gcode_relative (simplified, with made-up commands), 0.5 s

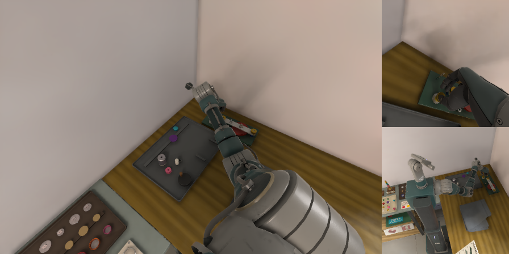R 475 -597 72, 1 0 -100, 0 -100 0, 14, tips 15 32 124, 23 61 126, 6 62 125, -10 40 66, -21 39 59. Base. Head -46 48. Camera 108 -62 684, 47 -48 -75, -72 -70 0

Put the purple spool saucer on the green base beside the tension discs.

G91 G1 X-0.6 Y0.6 Z40.2 A0.0 B0.0 C0.0 S14.8
